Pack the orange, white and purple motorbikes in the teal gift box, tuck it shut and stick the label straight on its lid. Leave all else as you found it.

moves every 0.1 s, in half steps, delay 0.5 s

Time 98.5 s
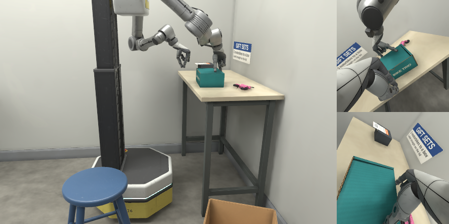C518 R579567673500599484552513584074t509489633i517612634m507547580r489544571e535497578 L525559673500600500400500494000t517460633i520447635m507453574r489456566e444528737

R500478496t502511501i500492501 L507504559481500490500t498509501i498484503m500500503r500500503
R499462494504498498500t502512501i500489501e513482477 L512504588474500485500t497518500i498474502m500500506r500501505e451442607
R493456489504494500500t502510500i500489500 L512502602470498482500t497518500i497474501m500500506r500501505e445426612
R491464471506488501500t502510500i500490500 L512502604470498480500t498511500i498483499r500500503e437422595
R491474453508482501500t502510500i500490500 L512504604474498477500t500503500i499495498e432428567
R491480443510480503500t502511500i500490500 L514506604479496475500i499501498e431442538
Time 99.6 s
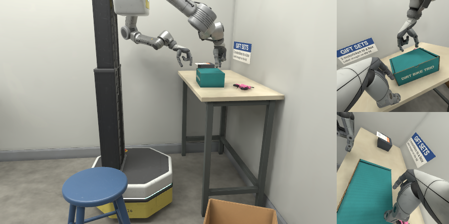C518 R578557665501599489543509590042t512511634i516592636m507547580r489544571e538492567 L531561703519594471402517490026t514478634i517419636m507453580r489456571e427508765

R494490465506488503500t499499499i500496499 L514508602501492472500
Rt500504499i501490498m500500498r500500498 L514508602507492473500t500499501
Rt500501500i500498500m500500501r500500501 L515508600511494473500
Rt500502501r500500501 L515508600513494473500t500499500
R498498500t500499500i500501500m500500501 L515506598515496472500
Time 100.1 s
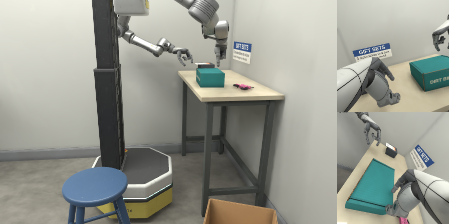C518 R575553650501600499525501597021t514525634i516577636m507547580r489544571e537483549 L536562732542582462409538483024t514477634i516422636m507453580r489456571e412504761

Rt500505499i500495499m500500498r500500498 L515506596521496472500
Rt500501500i499500500m499500500r500499500 L514504588523498474500e556530488
Rt500505500i500497500m500500499r500500499 L512504574521498478500
Rt500499501i500504501m500500501r500500501 L507502547514498487500
L502500518
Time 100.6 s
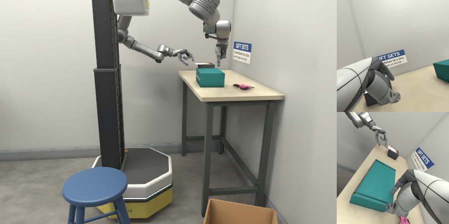C518 R575552648500600500521500598016t515527634i517572635m507547580r489544571e537479545 L542564763565570471425564484022t514476634i516422636m507453580r489456571e416515748

R496498498 L500496502502500498500
hold
hold
L512506497
L532518498
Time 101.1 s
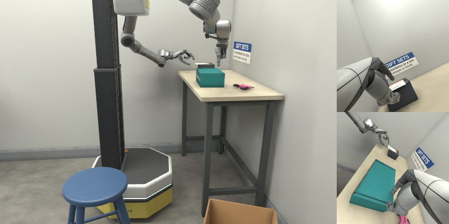C518 R575552648500600500521500598013t515530634i517572636m507547580r489543571e537479545 L545565780576562481436576493022t514476634i516422636m507453580r489456571e427519748

L540520499
L536512500
L532506502
L528502501
L520500500
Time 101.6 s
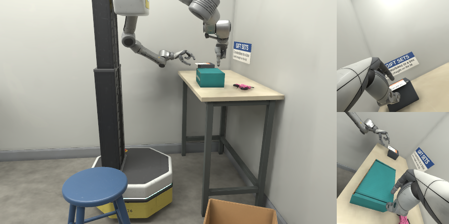C518 R575552648500600500521500598014t515529634i517573636m507547580r489543571e537479545 L549567780576562482436577494022t514476634i516422636m507453580r489456571e431521748

hold
hold
hold
Li500501500
Lt501497500i500504500
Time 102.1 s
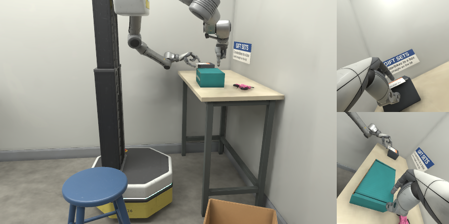C518 R575552648500600500521500598014t515529634i517573636m507547580r489543571e537479545 L558569781576562481436577494022t514476634i516422636m507453580r489456571e440522749

Lt501496500i500505500
Li500506500
Lt501497500i500506499
Lt501497501i500506500
Lt500497500i500505500
Lt501496500i500504500
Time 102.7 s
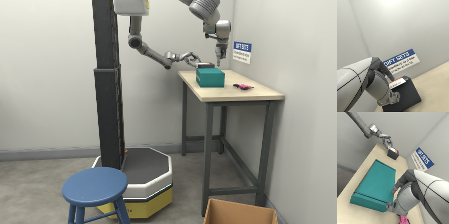C518 R575552648500600500521500598014t515529634i517573636m507547580r489543571e537479545 L558569781576562482436577494019t515474634i516425636m507453580r489456571e440522749

Lt501495500i501505500
Li501505500
Lt501496500i501505500
Lt501495500i500505500
Lt501495500i500506500
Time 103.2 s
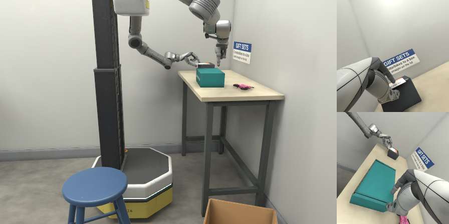C518 R575552648500600500521500598014t515529634i517573636m507547580r489543571e537479545 L558569781576562482436577494010t515469634i517433636m507453580r489456571e440522749

Lt501495500i500501500
Lt501494500i500500499
Lt500497499i501506498
Lt501493498i502513497m500500498r500500498
Lt500492497i502515496m500500496r500500497
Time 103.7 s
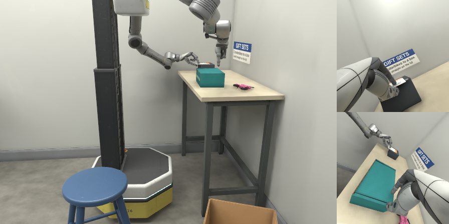C518 R575552648500600500521500598014t515529634i517573636m507547580r489543571e537479545 L558569781576562482436577494000t516463635i517439636m507453580r489456571e439522749

Lt501493498i502511497r500500497
L500498498t500493498m500500497r500500497
L500492498500500502500t500494498m500500497r500500497
L500488498t500494498i501511496r500499498
L498488498t500494498i501511496m500500497r500499498
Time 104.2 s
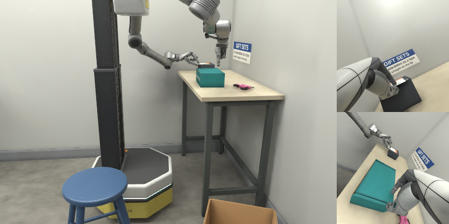C518 R575552648500600500521500598014t515529634i517573636m507547580r489543571e537479545 L557569781577562482436577494000t517461635i518441636m507453579r489456570e439522749

L498486498t500492498i502512496r500499498
L496484498t500491497i502512496m500499497r500499498
L496474498t500489496i502512495r500499498
L496464498t500489496i502513495m500499497r500499497
L492450497t500491497i502511496
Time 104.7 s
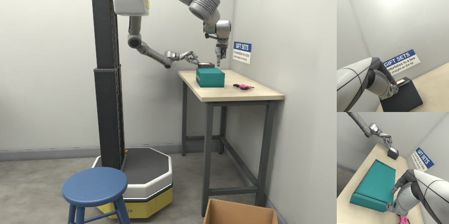C518 R575552648500600500521500598014t515529634i517573636m507547580r489543571e537479545 L558567781576562482436576493000t517458634i518444636m507453574r489456566e438522749

L490442497t499496499i501507498m500500498
L488436497t499497499i501506498
L486430496t500496499m500500501r500500501
L486434496t500495498i501505498
L488442497t500494498i501504499
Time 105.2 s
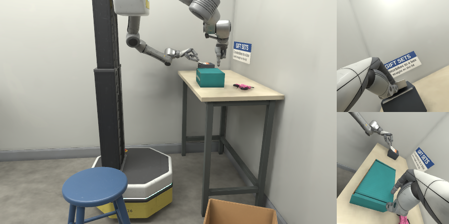C518 R575552648500600500521500598014t515529634i517573636m507547580r489543571e537479545 L557559781576562482436576493000t517457633i518445635m507452569r489454562e434519751

L492460497t500493498
Lt500493498i500503499
L498496498t500494498
Lt500495498
hold
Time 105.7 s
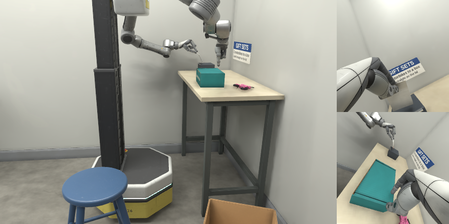C518 R575552648500600500521500598014t515529634i517573636m507547580r489543571e537479545 L554542781576563482435576493000t517459634i519447635m507452570r489454562e424513757

L501496476
L505494442
L508494414498500502500
L510494398
L510494392498502502500t501492498i501505498
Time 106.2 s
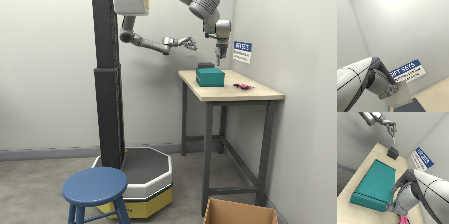C518 R575552648500600500521500598014t515529634i517573636m507547580r489543571e537479545 L554541781576562482436576493000t517459634i518446635m507452570r489454562e423513757

L510494392498502502500t500491498i501507498m500500499r500500499
L510494392498502502500t501489497i501508497
L512494393498502502500t501487496i502509497m500500498r500500498
L512492393498502502500t501488496i502512495
L510492392498502502500t501488496i503514495
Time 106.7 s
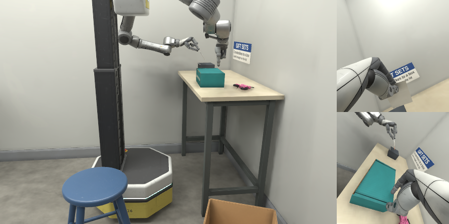C518 R575552647500600500521500598014t515529634i517573636m507547580r489543571e537479545 L556540761575563481435576493000t517459634i518446635m507452570r489454562e421516750

L510494394498502502500t501488496
L510494394498500502500t501488496
L510494392498500504500t501488495
L510494392498502504500
L512494395e522516448
